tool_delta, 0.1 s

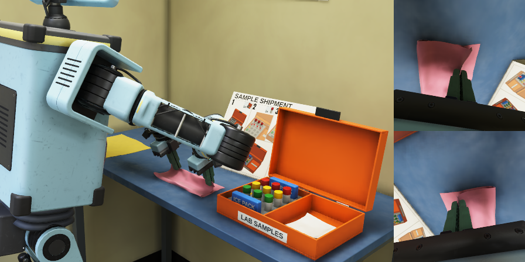R 54 596 1442, 18 93 33, -71 35 -61, 3. L -61 597 1578, 35 93 14, 70 -35 62, 2. Base. Camera 636, 1 28 96, 100 -2 0

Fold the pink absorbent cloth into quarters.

R500503500511499499499 L500497500490501502499 B500500500
